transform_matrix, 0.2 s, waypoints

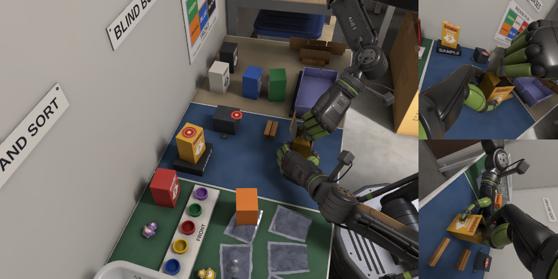R 469 -49 108, 55 -27 -79, 45 89 1, 8, tips 15 31 124, 15 63 124, 7 43 68, -10 42 61, -21 40 55. L 476 -39 45, -38 -80 -46, -87 48 -12, 47, tips 15 -15 125, 21 -78 125, 4 -77 126, -12 -75 122, -27 -74 109. Base. Camera 731 529 789, -1 -66 -75, -99 10 -7
right matrix: -0.703 0.447 0.552 0.469 0.357 0.894 -0.270 -0.049 -0.615 0.007 -0.789 0.108; gripper: 0.008; thumb: 0.015 0.031 0.124; index: 0.015 0.063 0.124; middle: 0.007 0.043 0.068; ring: -0.010 0.042 0.061; little: -0.021 0.040 0.055
left matrix: -0.314 -0.871 -0.378 0.476 -0.359 0.477 -0.802 -0.039 0.879 -0.116 -0.462 0.045; gripper: 0.047; thumb: 0.015 -0.015 0.125; index: 0.021 -0.078 0.125; middle: 0.004 -0.077 0.126; ring: -0.012 -0.075 0.122; little: -0.027 -0.074 0.109
base: 0.000 0.000 0.000

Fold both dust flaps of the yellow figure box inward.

right matrix: -0.704 0.447 0.552 0.469 0.357 0.894 -0.270 -0.050 -0.615 0.007 -0.789 0.102; gripper: 0.010; thumb: 0.015 0.029 0.124; index: 0.015 0.064 0.125; middle: 0.007 0.044 0.070; ring: -0.010 0.041 0.062; little: -0.021 0.040 0.057
left gripper: 0.033; thumb: 0.015 -0.021 0.123; index: 0.021 -0.076 0.125; middle: 0.004 -0.075 0.125; ring: -0.012 -0.073 0.122
